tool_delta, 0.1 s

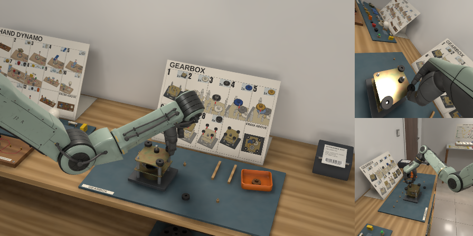R 19 963 1369, 0 100 2, -23 -2 97, 10, tips 20 36 149, 21 77 150, 8 52 89, -13 48 79. Camera 1944, 2 53 85, 100 -4 0

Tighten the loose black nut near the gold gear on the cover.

R502500500500500533490t501516496i502486496m500499496r500500496
